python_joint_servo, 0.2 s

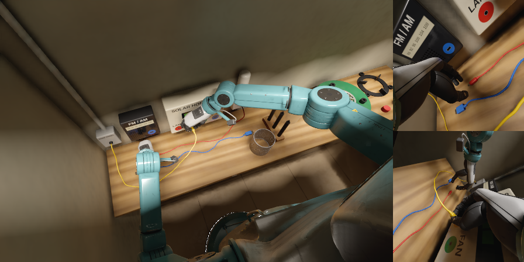R joints 79 -5 -92 53 96 -43 -48, 523 147 125, 22 4 -97, -7 100 3, 5, tips 17 39 123, 21 59 125, 5 60 125. L joints 9 25 -3 109 10 -75 18, 476 347 58, 2 9 -100, -99 -16 -3, 26, tips 15 -26 124, 21 -67 125, 4 -67 126. Torso joints 352. Base. Camera 118 229 821, 48 -11 -87, -27 -96 -3
right.servo_j([1.385, -0.089, -1.603, 0.919, 1.670, -0.745, -0.839])
right.gripper.move(0.005)
right.move_thumb(0.017, 0.039, 0.123)
right.move_index(0.021, 0.059, 0.125)
right.move_middle(0.005, 0.060, 0.125)
left.servo_j([0.161, 0.433, -0.048, 1.903, 0.168, -1.304, 0.313])
left.gripper.move(0.026)
left.move_thumb(0.015, -0.026, 0.124)
left.move_index(0.021, -0.067, 0.125)
left.move_middle(0.004, -0.067, 0.126)
torso.move(0.352)
base.move(0.000, 0.000, 0.000)

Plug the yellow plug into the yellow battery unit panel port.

right.servo_j([1.380, -0.091, -1.594, 0.887, 1.672, -0.744, -0.867])
right.gripper.move(0.000)
right.move_thumb(0.020, 0.072, 0.105)
right.move_index(0.020, 0.034, 0.113)
right.move_middle(0.005, 0.046, 0.118)
left.servo_j([0.166, 0.431, -0.051, 1.896, 0.167, -1.304, 0.312])
